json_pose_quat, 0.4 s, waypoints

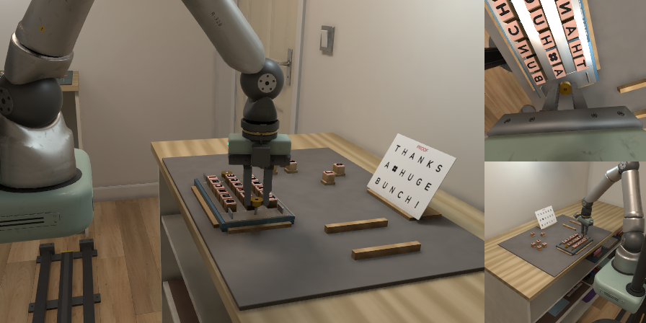R 435 -180 62, 0 1 -100, 97 -25 0, 23. Base. Camera 138 -979 411, 30 90 -31, 95 -31 3
{"arm": {"position": [0.435, -0.180, 0.062], "rotation": [0.002, -0.792, -0.611, -0.002], "gripper": 0.023}, "base": [0.000, 0.000, 0.000]}

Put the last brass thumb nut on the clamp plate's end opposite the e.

{"arm": {"position": [0.435, -0.181, 0.053], "rotation": [0.003, -0.577, -0.817, -0.001], "gripper": 0.000}}
